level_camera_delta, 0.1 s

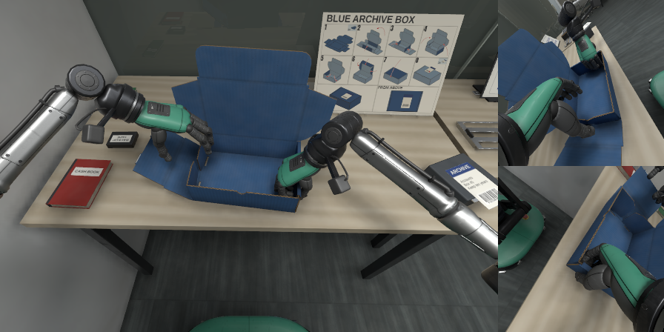R 124 503 299, 30 95 -2, -95 30 9, 7, tips 16 45 122, 21 66 124, 4 67 124, -12 65 121, -27 68 109. L -139 397 351, 13 99 2, -98 13 -18, 77, tips 15 -1 125, 21 -93 126, 4 -93 126, -12 -93 122, -27 -93 108. Base. Head 0 45. Camera 1293, 0 79 62, 100 0 0

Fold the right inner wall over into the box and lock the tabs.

R501502501500500500494t501516493i500490497m500499500r500499500l500501500 L439500485499502505499t500500500i500500500m500500500r500500500l500498499 B500500500 E501500
